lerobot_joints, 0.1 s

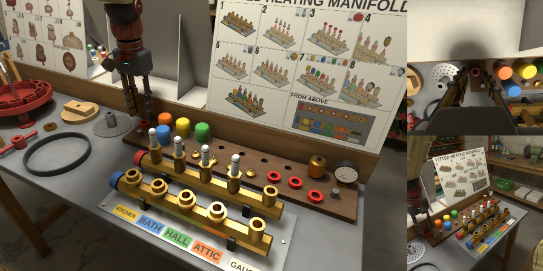R joints 1 36 31 71 0 42 15, 694 -13 922, -1 0 -100, -27 -96 0, 40. Torso joints 325. Base. Camera 86 -332 1322, 78 17 -60, 21 -98 -2
{"j1.pos": 1.2, "j2.pos": 35.9, "j3.pos": 31.2, "j4.pos": 71.4, "j5.pos": 0.0, "j6.pos": 41.5, "j7.pos": 14.7, "grip.pos": 31, "t1.pos": 324.9, "forward.pos": 0.0, "left.pos": 0.0, "turn_left.pos": 0.0}

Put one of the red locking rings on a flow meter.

{"j1.pos": 1.3, "j2.pos": 36.0, "j3.pos": 31.2, "j4.pos": 71.3, "j5.pos": 0.0, "j6.pos": 41.4, "j7.pos": 14.5, "grip.pos": 31, "t1.pos": 324.9, "forward.pos": 0.0, "left.pos": 0.0, "turn_left.pos": 0.0}
